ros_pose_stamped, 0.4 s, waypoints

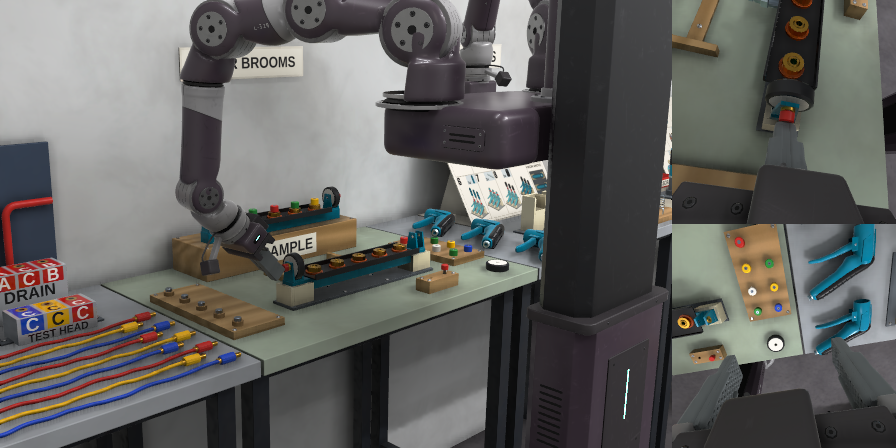R 377 -355 1076, 0 0 -100, 0 -100 0, 94. L 384 211 875, -4 -68 -73, -100 0 5, 0. Base. Camera -739 1107 1298, 71 -67 -23, -68 -73 0
right_pose: {position: {x: 0.3768, y: -0.3550, z: 1.0764}, orientation: {x: 1.000, y: 0.000, z: -0.001, w: 0.000}}
right_gripper: {position: 0.0940}
left_pose: {position: {x: 0.3839, y: 0.2107, z: 0.8749}, orientation: {x: 0.665, y: -0.651, z: 0.242, w: 0.275}}
left_gripper: {position: 0.0000}
base: {forward: 0.0000, left: 0.0000, turn_left: 0.000}

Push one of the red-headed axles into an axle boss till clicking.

right_pose: {position: {x: 0.3767, y: -0.3542, z: 1.0767}, orientation: {x: 1.000, y: 0.000, z: -0.001, w: 0.000}}
left_pose: {position: {x: 0.3825, y: 0.1987, z: 0.8733}, orientation: {x: 0.664, y: -0.651, z: 0.243, w: 0.277}}
left_gripper: {position: 0.0004}
base: {forward: 0.0000, left: 0.0003, turn_left: 0.001}
